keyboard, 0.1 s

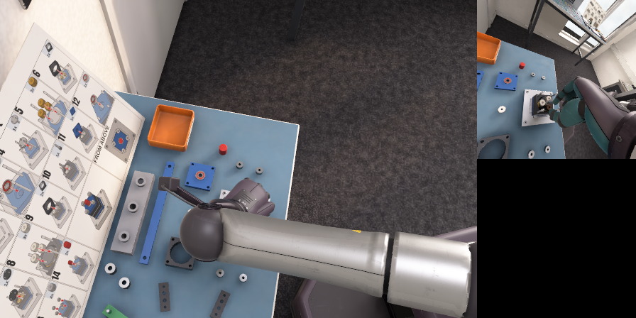R 46 797 261, -2 100 0, 62 1 78, 3, tips 16 34 123, 16 59 124, 6 43 72, -10 40 64, -21 39 58. Base. Camera 925, 5 91 42, 100 -6 0

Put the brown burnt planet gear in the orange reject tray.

> d1 f1 w1 e1 z8
